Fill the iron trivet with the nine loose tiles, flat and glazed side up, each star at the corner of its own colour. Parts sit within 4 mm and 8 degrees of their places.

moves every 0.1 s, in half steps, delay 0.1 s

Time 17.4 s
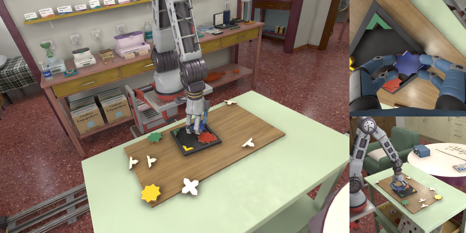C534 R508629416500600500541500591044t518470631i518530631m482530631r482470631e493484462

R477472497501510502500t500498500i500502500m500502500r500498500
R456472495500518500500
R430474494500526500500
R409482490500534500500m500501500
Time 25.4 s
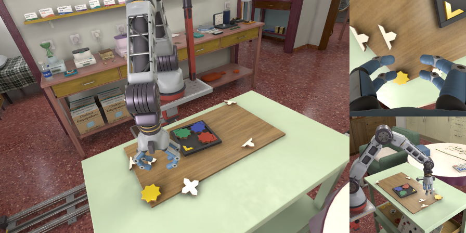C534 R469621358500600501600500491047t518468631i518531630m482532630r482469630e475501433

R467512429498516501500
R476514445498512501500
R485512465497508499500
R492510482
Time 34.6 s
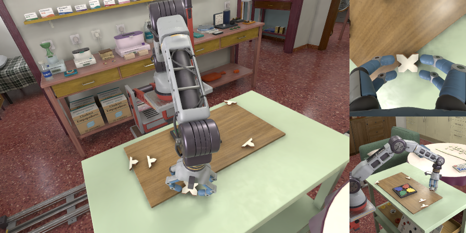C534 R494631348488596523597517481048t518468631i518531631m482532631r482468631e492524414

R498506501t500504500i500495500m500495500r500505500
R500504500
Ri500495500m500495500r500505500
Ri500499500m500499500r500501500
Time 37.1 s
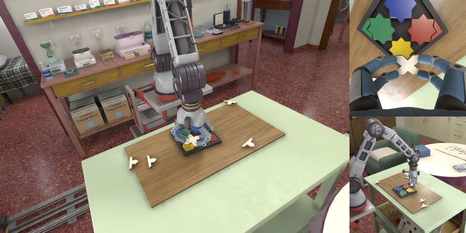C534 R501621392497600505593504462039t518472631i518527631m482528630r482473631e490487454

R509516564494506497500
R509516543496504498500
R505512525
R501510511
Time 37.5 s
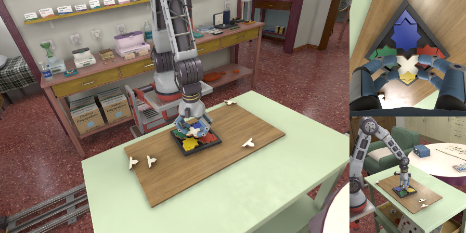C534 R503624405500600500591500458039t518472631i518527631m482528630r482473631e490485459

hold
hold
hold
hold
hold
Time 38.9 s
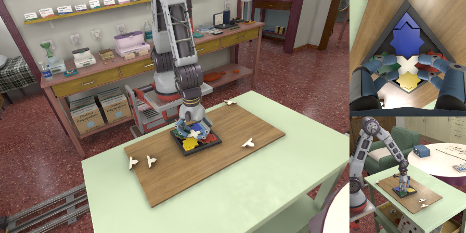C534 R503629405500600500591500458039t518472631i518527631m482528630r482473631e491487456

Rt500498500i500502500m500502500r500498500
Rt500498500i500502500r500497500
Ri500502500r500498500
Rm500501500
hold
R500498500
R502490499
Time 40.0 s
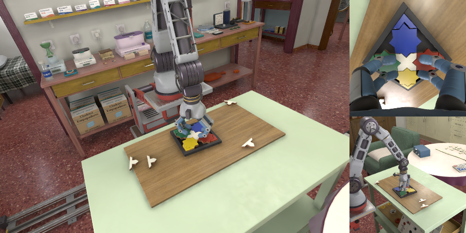C534 R505625404500600500590500456037t518474631i518527631m482527630r482473631e492485459

R572482473500522500500t500500499i500497499m500497499r500503499
R586488469500524500500t500496500i500499500m500499500r500501500
R594492467499526498500t500500499i500495500m500496500r500505500
R596496466499526498500t500503500r500505500
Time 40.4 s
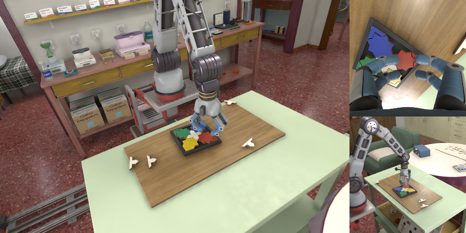C534 R522621399499600500581501442031t518476630i518523630m482523630r482477630e500488456

R592500468502526499500t500505500m500496500
R586506469502524499500t500504500
R576510473499522498500t500501500i500496499m500497499r500503499
R563512478499516498500t500499500i500499500m500499500r500501500
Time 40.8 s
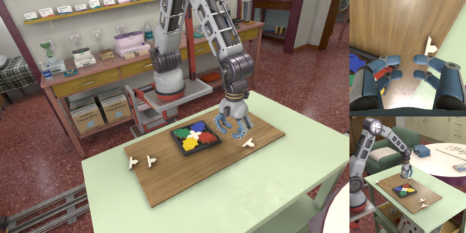C534 R541622392499600501569501427022t518480630i518519631m482519630r482481630e510494451

R547514482499512498500t500499500
R528514489t500503499i500497499m500496499r500504499
R513510495t500502500i500501500m500500501r500500501
R506506499
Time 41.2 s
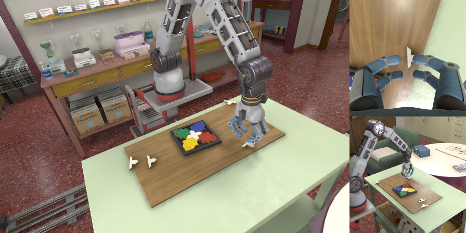C534 R550625389500600500563500423019t518481630i518516630m482517630r482483630e514497448

Rm500502501r500498501
hold
hold
R500500500500502500500
hold
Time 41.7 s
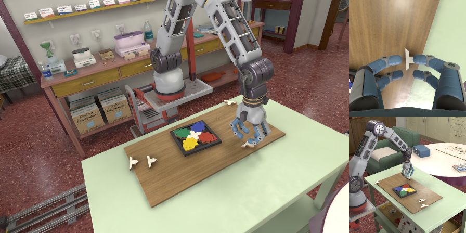C534 R551625389500600500563500423020t518482630i518518630m482518631r482482631e514497448

hold
R500514500t500502500i500499500m500498500r500502500
R500528500t500501500m500499499r500501499
R500528500500502500500t500503499i500496499m500496498r500505498
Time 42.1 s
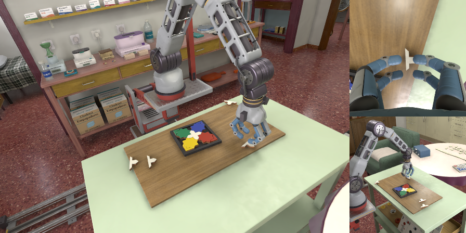C534 R551627389500600500563500422019t518482630i518518630m482518631r482482631e515499446

R500520500t500501500i500499500m500499500r500502500
R500514500r500501500
R500512500t500502499i500497499m500496499r500503499
Rt500500501i500499501m500499501r500501501
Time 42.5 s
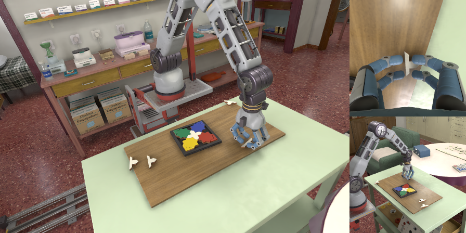C534 R551631389500600500562500422016t518484630i518516630m482516630r482485630e516500445

R500504500t500504501i500496501m500496501r500504501
Rt500504501i500496501m500496501r500504501
Rt500505500i500495500m500495500r500505500
Rt500504500i500495500m500495500r500505500
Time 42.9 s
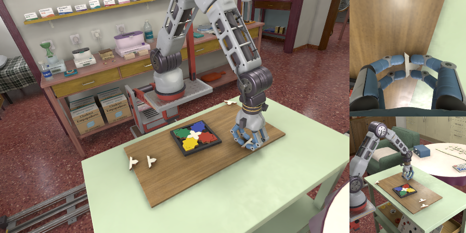C534 R551632389500600500562500422008t518488631i518512631m482512631r482489631e516501444

Rt500504500i500495500m500495500r500505500
Rt500504500i500495500m500500499r500500499
Rt500500499i500497499m500497498r500503498
Rt500502497i500494496m500494496r500507496
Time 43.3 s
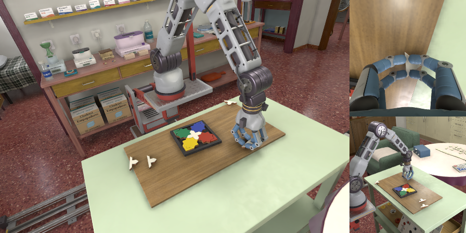C534 R551632389500600500562500422003t518490632i518509632m482510631r482490631e516500444

R500494500
R498482501t500503497i500494495m500493496r500507496
R493468504t500504497i500493495r500508495
R483458510500502500500i500492495m500492496r500509495
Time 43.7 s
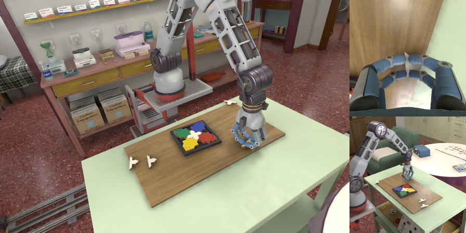C534 R550629389500600500562500422003t518490630i518509631m482510631r482490631e515498446

R458458524500508500500t500505497i500491495m500491495r500510494
R437468538500512500500i500490494r500511494
R421478547500514500500t500506496m500490494r500512493
R414486551501516502500
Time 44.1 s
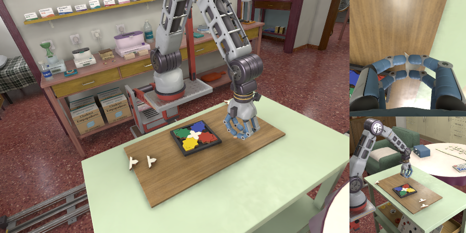C534 R540621395500600500557500418003t518490630i518509631m482509631r482490631e506490455

R411494553501516502500
R411500553500516500500
R409502554500516500500
R411506553501516502500
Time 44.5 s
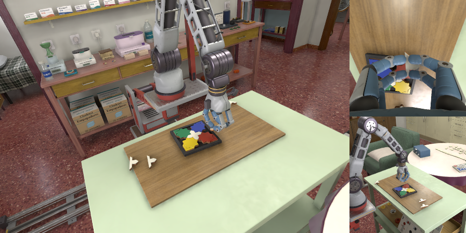C534 R521620406501600500547499411003t518490630i518509631m482509631r482490631e496484463

R418510549501514502500
R426512544501512502500
R438514537501510502500
R453514527500508500500
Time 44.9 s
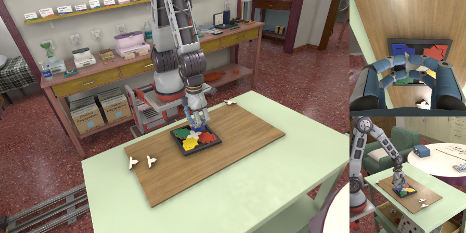C534 R503622417500600500537500407003t518490630i518509631m482509631r482490631e489481468

R470512517
R484510509
R495508503501500502500
hold
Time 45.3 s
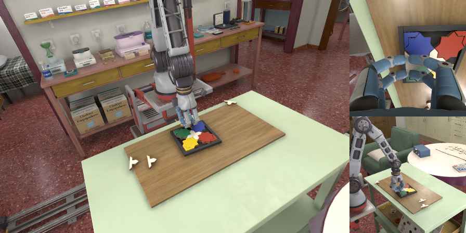C534 R498625420500600500535500406003t518490630i518509631m482509631r482490631e487481468

hold
R500500500
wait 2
R500506500
R500510500500502500500
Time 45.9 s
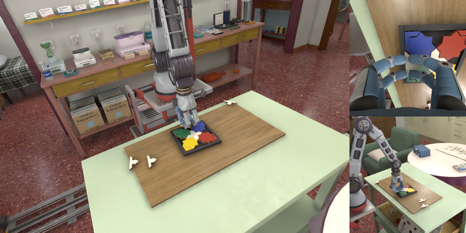C534 R498625420500600500535500406003t518490630i518509631m482509631r482490631e487481467

R500512500
R500510500t500505497i500489493r500512492
R500508500
R500508500t500504498i500492495m500492496r500510495
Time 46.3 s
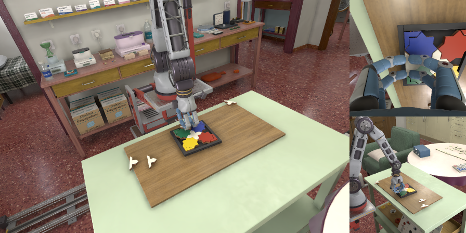C534 R498628420500600500534500406003t518490630i518509631m482509631r482490631e488482465

Rt500501499i500497498m500497498r500503498
R500504500t500499500i500501500m500501500r500499500
hold
Rt500499500i500502500m500502500r500499500
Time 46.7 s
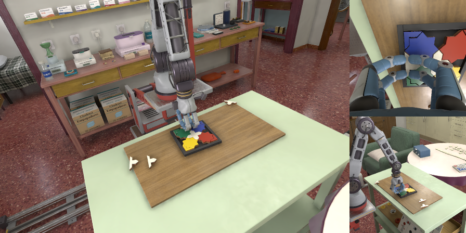C534 R498629420500600500534500406004t518489630i518509630m482510631r482490631e488483464

Rt500497500i500504500m500504500r500497500
Rt500497500i500505500m500504500r500496500
Rt500497500
Ri500502500
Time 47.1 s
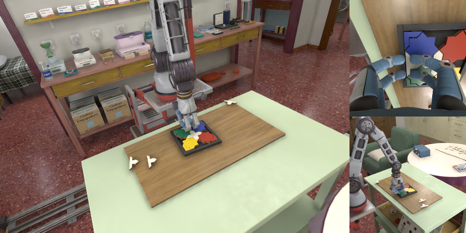C534 R498629420500600500534500406011t518487630i518513631m482513631r482487631e488483464

hold
R502490499
R505480504500502500500t500499500i500501500m500501500r500499499
R518476515500508500500t500496500i500504500m500504500r500496499
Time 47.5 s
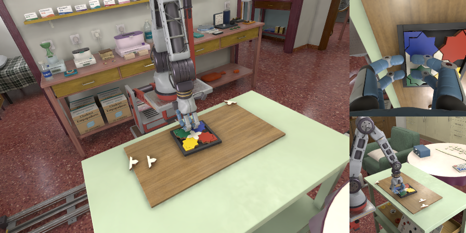C534 R498627420500600500534500406013t518486630i518514631m482514631r482486631e488482466

R536476528500516500500
R556478542500526500500
R572482553500534500500m500502500
R580488560499538498500
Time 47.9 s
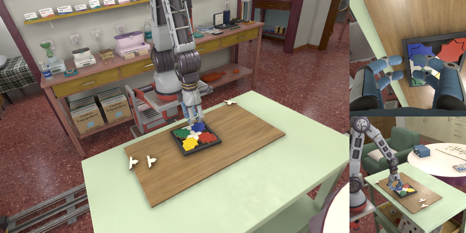C534 R507622427499600500519500402020t518482630i518518631m482518631r482482630e491479475

R585492564501540497500
R586494566501540497500
R587498568502540499500
R587500568502540499500
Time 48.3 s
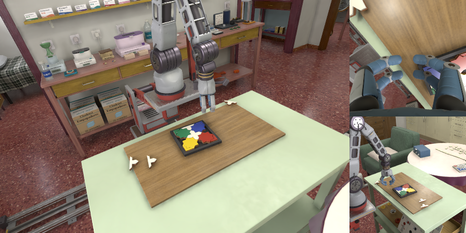C534 R525621441499600499490499400021t518481630i518518631m482519631r482482630e496478483

R588504565502538499500
R581506562501536497500
R574510557501532497500
R561512546502526499500
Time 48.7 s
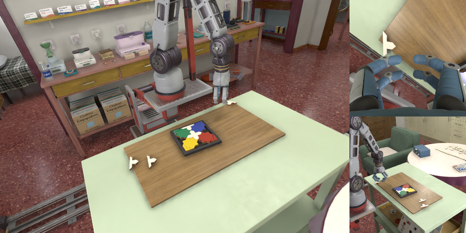C534 R542622455499600499463499407021t518481630i518518631m482519631r482482630e504479486

R548514535502520499500
R532512523
R519510512501504497500
R506506503
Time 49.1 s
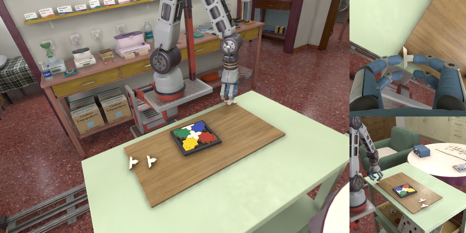C534 R551624462499600499453499412021t518481630i518518631m482519631r482482630e509481486

R500504500
hold
hold
hold
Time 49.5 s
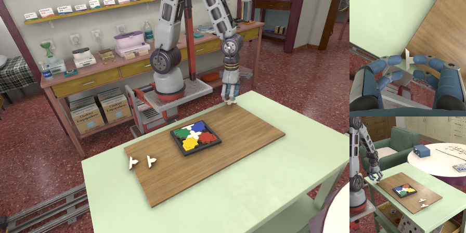C534 R552625462500600500452500412021t518481630i518518631m482519631r482482630e510481486

R500514500t500504500i500496500m500496500r500503500
R499526498t500502500i500498499m500497499r500502500
R499528498t500504498i500494497m500494497r500505498
R500520500t500502500i500498500m500498500r500502500
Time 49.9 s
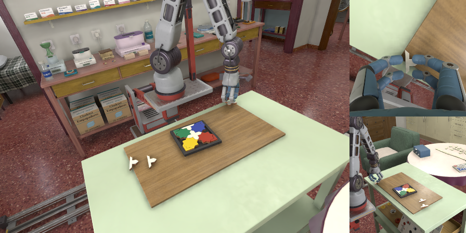C534 R552629462500600500452500412015t518484630i518515630m482515630r482484630e514482484

R500514500t500501499i500498499m500498499r500502499
R500510500t500502499i500495498m500495498r500505498
R500508500t500501501i500499501m500498501r500502501
Rt500503502i500497502m500497502r500503502
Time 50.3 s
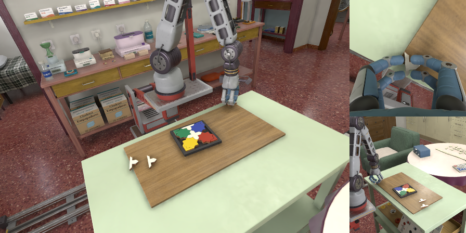C534 R552632462500600500452500412009t518487629i518511628m482511629r482488629e516484482

Rt500503502i500498502m500497502r500503502
R500500500t500504501i500496501m500496501r500504501
Rt500504500i500495500m500495500r500505500
Rt500502500i500495500m500500499r500500499
